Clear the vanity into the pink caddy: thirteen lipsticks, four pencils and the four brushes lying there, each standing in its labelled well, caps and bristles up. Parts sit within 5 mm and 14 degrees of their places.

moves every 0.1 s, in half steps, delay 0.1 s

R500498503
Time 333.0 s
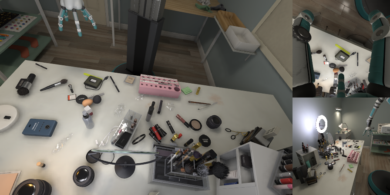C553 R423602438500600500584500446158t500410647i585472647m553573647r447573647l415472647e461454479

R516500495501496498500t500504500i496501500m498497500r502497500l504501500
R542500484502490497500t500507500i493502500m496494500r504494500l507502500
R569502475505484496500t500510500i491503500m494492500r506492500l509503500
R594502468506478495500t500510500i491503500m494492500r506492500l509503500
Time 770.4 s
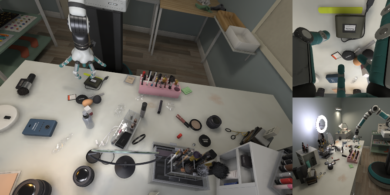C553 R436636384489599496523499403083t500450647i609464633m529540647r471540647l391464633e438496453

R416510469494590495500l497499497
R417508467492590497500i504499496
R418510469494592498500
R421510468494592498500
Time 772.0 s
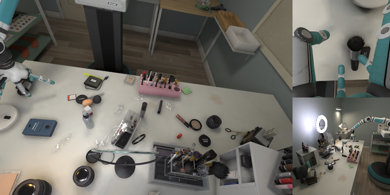C553 R369647358496600505458493591086t500449647i611464631m530541646r470541647l387463629e402535439

R440508503498560503500
R454506508499534502500
R476502505499514502500
hold
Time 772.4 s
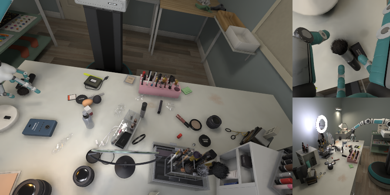C553 R359649358496600506488494599086t500449647i611464631m530541646r470541647l387463629e397541439

hold
R502498504500500500500
R503500502
R511514496500502500500
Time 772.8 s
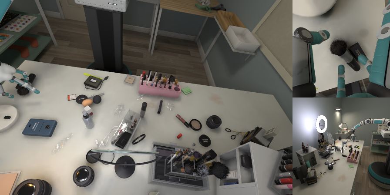C553 R359649358496600506489494599086t500449647i611464631m530541646r470541647l387463629e397542439

R520530490500506500500
R518540493
R507542500
R500526503
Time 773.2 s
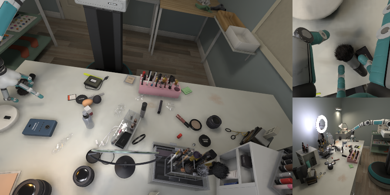C553 R362656356496600506492493599086t500449647i611464631m530541646r470541647l387463629e398548438

hold
hold
Rt500502500i502499498m500499500r501498500
Rt500506500m497496500r503496500
Rt500509500m495493500r505493500
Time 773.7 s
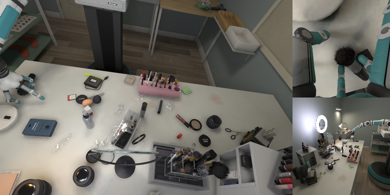C553 R362659357496600506491494599084t500450647i611464631m529541646r471541647l387463629e398551438

Rt500510500m494491500r506491500
Rt500511500i502500498m493490500r507490500
Rt500511500m493490500r507490500
Rt500511500m500501500r500501500
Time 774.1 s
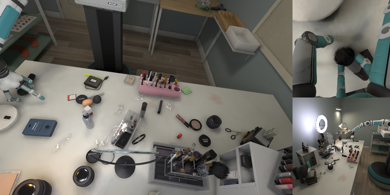C553 R362659357496600506491494599061t500463647i611464631m524531647r476531647l387463629e398551438

Rt500501499i502499498m498500499r502499499l501500501
Rt500502497i500500499m496498498r505497497l504502504
Rt500504496i497501503m494493497r507493496l506502505
Rt500506497i494502505m494493497r507493497l506502505
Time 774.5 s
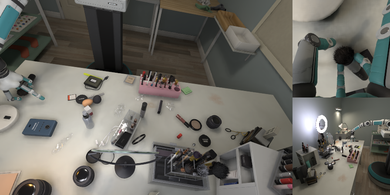C553 R362659356496600506491494599052t500470644i608465634m524529646r477527646l391465632e398551438

Rt500506499i494502505m493494498r507494498l506502505
Rt500503499i495502504l506502505
Ri496501503l506502505
Ri497501502l506502504
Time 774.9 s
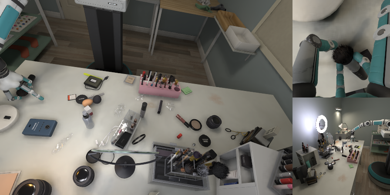C553 R362659356496600506491494599047t500474643i603467638m523526646r478525645l397466637e398551438

Rm493497498r507497498
hold
Ri498501501l504501502
Ri497501502l505501503
Ri496501502l505502503
Ri496501502r508497498
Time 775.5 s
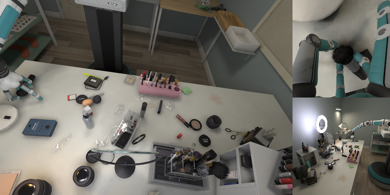C553 R362659356496600506491494599047t500474643i598468641m523526646r478524645l404469642e398551438

R502498501
R503500502i497501502l501500500
Ri496501502l501500500
Ri497501501l502500500
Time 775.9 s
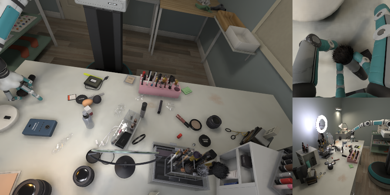C553 R362659357496600506491494599047t500473643i594469643m523525645r478524645l408470644e398551438

Rl503501501
Ri498501501
R500488503
R503474502m492497498
R509460504
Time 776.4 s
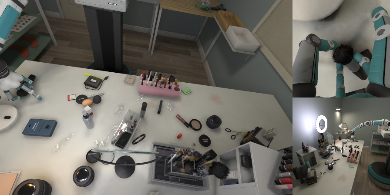C553 R362658357496600506491494599047t500474643i590471645m523525645r478524646l411471645e398550438

R520452510
R534448518505484504500t500502500
R550450530512458511500
R557454538518436516500
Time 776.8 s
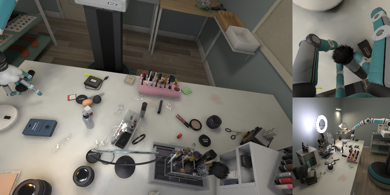C553 R366649358495600507487493599047t500474643i589471645m523525646r478524646l411471645e401537438

R554456538522424517500
R545456536527418518500
R539456534530414517500
R537456530531416516500
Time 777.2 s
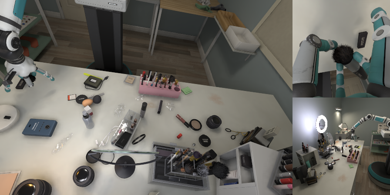C553 R377639367476596514439474575047t500474644i589471645m523525646r478524646l411471645e412521440

R537454528532418517500
R535452526534418518500
R535450524536418519500
R534450521537418518500
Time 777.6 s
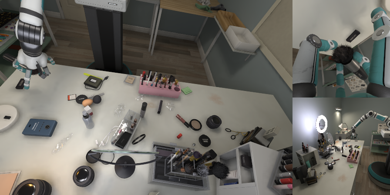C553 R385629373454588513413452515047t500474644i589471645m523525646r478524646l411471645e423510443

R534450518538420519500
R535450516539422522500m492498498
R536450515540422523500
R538450513542424524500
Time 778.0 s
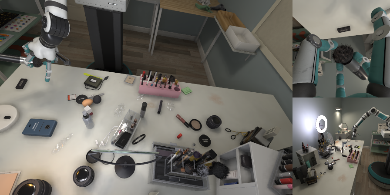C553 R393616377434575500439446442047t500474644i589471645m523525646r478524646l411471645e434497451

R540450513542426527500
R543450512541426528500r509498498
R546452512541428528500
R542460511537438528500
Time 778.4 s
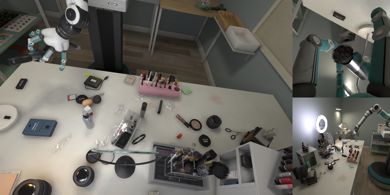C553 R401607378425564483488461409047t500474644i589471645m523525646r478524646l411471645e439491457

R531470508528454523500t500502499r508497497
R518482506516472515500
R506492505506488505500
hold
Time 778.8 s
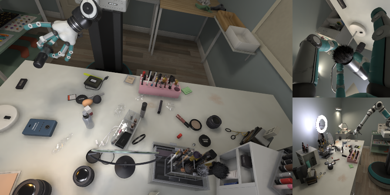C553 R409600379424557468528484405047t500474644i589471645m524526646r478525645l411471645e443486463

hold
hold
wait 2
R496498502
hold
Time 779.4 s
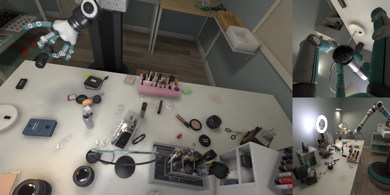C553 R409600379424557467529484406047t500474644i589471645m524526646r478525645l411471645e443486464

hold
Rm491498498
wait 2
B500503500
B499509500
B498516500
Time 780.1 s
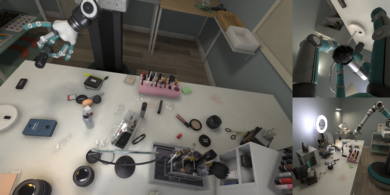C553 R409600379424557467529484406047t500474644i589471645m524526646r478525645l411471645e443486464

B497522500
B497527500
B497532500
B496538500
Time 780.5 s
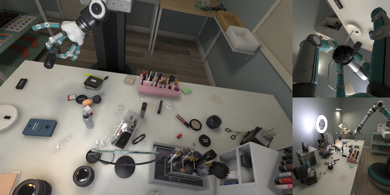C553 R418600380424557467529484406047t500474644i589471645m524526646r478525645l411471645e453486464

B495543499
B495547499
B495551500
B494554500
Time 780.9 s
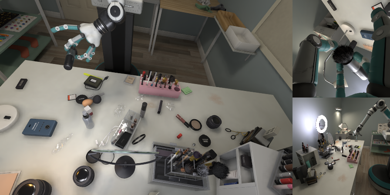C553 R440600381424557468529484406047t500474644i589471645m524526646r478525645l411471645e477486465

B493557500
B493559500
B494560500
B494561499
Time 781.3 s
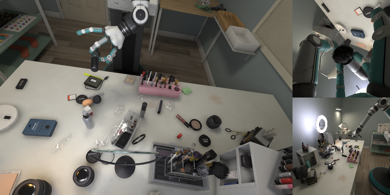C553 R462600382424557468529484406047t500474644i589471645m524526646r478525645l411471645e496486466

B493562499
B493562500
B493561500
B494560500
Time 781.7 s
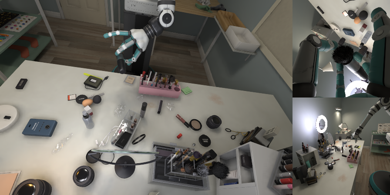C553 R490600384424557468528484405047t500474644i589471645m524526646r478525645l411471645e524486468

B494558499
B494554499
B494551500
B495547500
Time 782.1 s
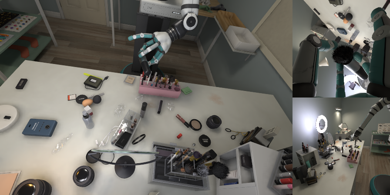C553 R515600385424557468528484405047t500474644i589471645m524526646r478525645l411471645e550486469

B495543500
B496538500
B496533500
B497528500
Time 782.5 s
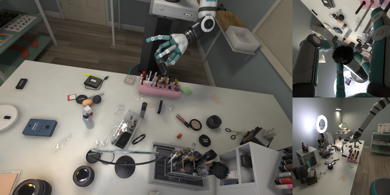C553 R535600386424557468528484405047t500474644i589471645m524526646r478525645l411471645e569486470

B498522500
B498516500
Rm490498498 B499510500
hold
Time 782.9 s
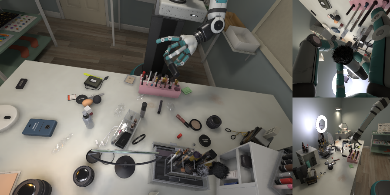C553 R545600386424557468528484405047t500474644i589471645m524526646r478525645l411471645e579486470

hold
hold
hold
hold
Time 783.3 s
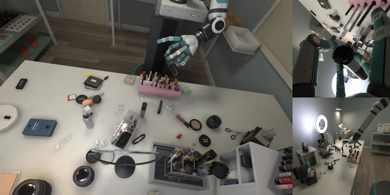C553 R546600386424557468528484405047t500474644i589471645m523526646r478525645l411471645e580486470

hold
hold
hold
R515496506516488512500r508497498
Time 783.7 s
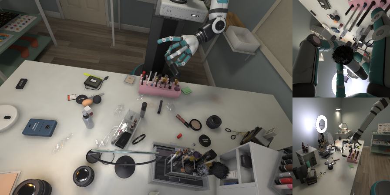C553 R546600386424557468528484405047t500474644i589471645m523526646r478525645l411471645e581486470

R536492509532476527500
R552490511545468536500
R559488515555464544500
R560486513558462546500
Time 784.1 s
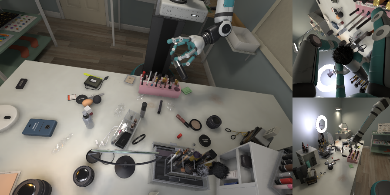C553 R555598388419548467546518413047t500474644i589471645m523526646r478525646l411471645e586487469

R556490509558462549500
R548494503557462551500
R539500494556462552500
R526510479554460551500
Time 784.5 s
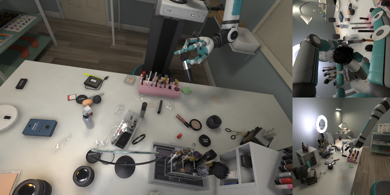C553 R567596389414532460550569448047t500474644i589471645m523526646r478525646l411471645e595492468

R515520466551456551500
R509532462548456549500r509497497
R505540464544458545500
R502536477534468535500
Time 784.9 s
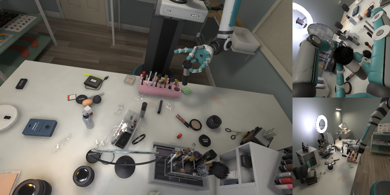C553 R571601381420518443526596494047t500474644i589471645m523526646r478525646l411471645e599500462

R502528494520478523500
R501526506510488510500
R500526510
R500516507
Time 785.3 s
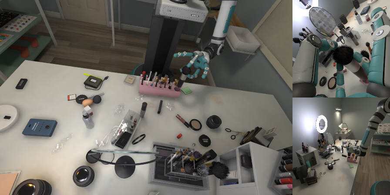C553 R572609379426515434510599511047t500474644i589471645m523526646r478525645l411471645e601507458

hold
Rm491497497
hold
R496500502
R496514502499502502500m491497498
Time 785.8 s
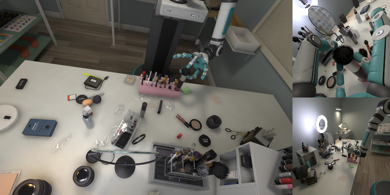C553 R572610379426515434511599510047t500474644i589471645m523526646r478525645l411471645e601507458

R497526500
R497522500499500502500
R496512502
R498510503
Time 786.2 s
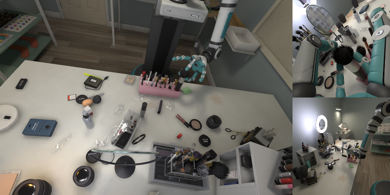C553 R571615379426514435510599510047t500474644i589471645m523526646r478525645l411471645e602512455

R499512502
R499512502
R498512503
R499512504
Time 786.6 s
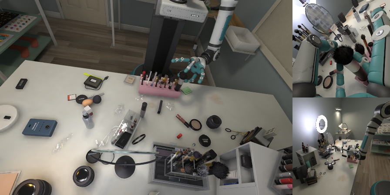C553 R571617379426514435510599510047t500474644i589471645m523526646r478525645l411471645e602514454

R502516504
R502522504
R502526504
R499528504
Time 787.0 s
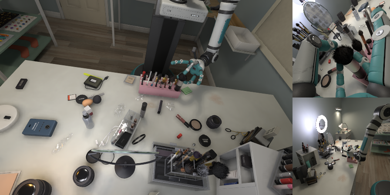C553 R572621379426514435510599510047t500474644i589471645m523526646r478525645l411471645e603517453

R498526503
R499516502
hold
Rr509498498
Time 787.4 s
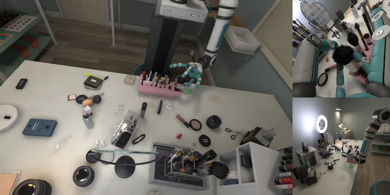C553 R572627379426513435510599509046t500474644i589471645m523525646r478524645l411471645e604522451

R498500503
Rm494498498r505498498
Rt500501500m498500500r502500500
Rt500499500m500501500r500501500
Rm500501500r500501500
Rt500499500m500501500r500502500
Rt500499500m500502500r500502500
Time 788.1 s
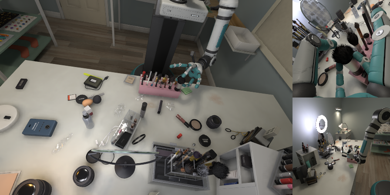C553 R572627380426514435510599510049t500472644i589471645m525526646r476525645l411471645e604522451

Rt500497500m501504500r499503500
Rt500490501i508497496m503508500r497508500l492497496
Rt500485502i513496492m504511501r495512501l487496492
Rt500487502i516495489r496510501l487496492
Rt500492501i515495489m501504500r499505501l487496491
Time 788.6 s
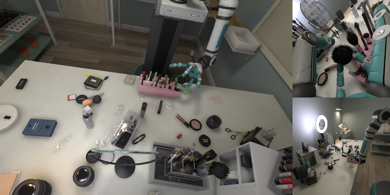C553 R572627380426514435510599510065t500462645i596469642m527533646r474532646l404469642e604522451

hold
Ri507498495m499500500l493498494
Ri503499497l494498495
hold
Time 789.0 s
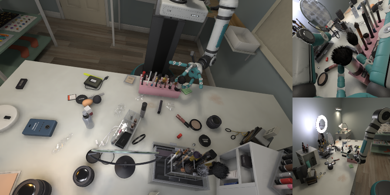C553 R572627380426514435510599510076t500454646i611464631m528537646r473537647l392465633e604522451

Ri502499498
Ri502499497
Ri503499497r500501500
hold
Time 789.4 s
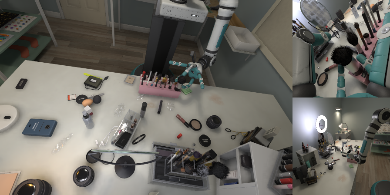C553 R572627380426514435510599510076t500454646i611464631m528537647r473537647l387464629e604522451

hold
R512490514i503499497
R524482531i503499497
R521480546
R505484556501500498500
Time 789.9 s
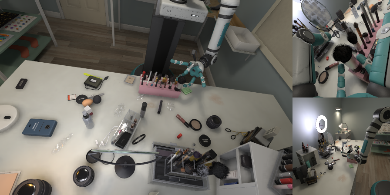C553 R575625383426514434510599510076t500454646i611464631m528537647r473538647l387464629e606520453

R483488562500500493500
R463490562496500482500
R448482546487502458500
R443472529479504434500
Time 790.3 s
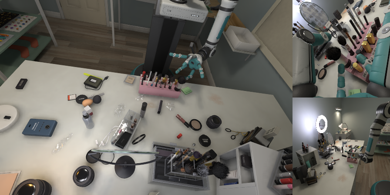C553 R572623396427518434516598509076t500454646i611464631m528537647r473538647l387464629e607512458

R445466523476508422500
R452468524475514416500
R464470525477520415500
R472476524478522416500
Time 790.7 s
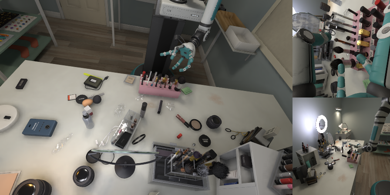C553 R561617401441544432567574491077t500454646i611464630m527537647r473538647l387464629e590491467

R479482514480528417500
R486488502483534420500
R490492480483536422500
R490496460485540426500
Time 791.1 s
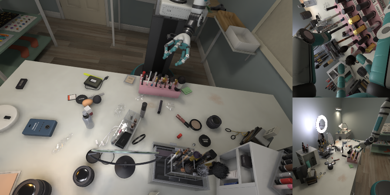C553 R557614404463565434592518466077t500454646i611464630m527537647r473538647l387464629e576478480

R485498441486542432500
R480500427488544436500
R475504421493540447500
R473508417496532459500
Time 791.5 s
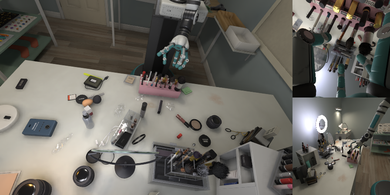C553 R555614391479574436572468439077t500454646i611464630m527537647r473538647l387464629e569478479

R480512427496520475500
R491516448
R501518466
R505522476
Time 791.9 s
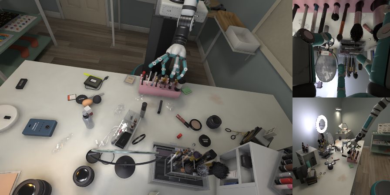C553 R551618375484576437554453430077t500454646i611464630m527537647r473538647l387464629e565485470

R506524485
R509524492
R505516496
hold
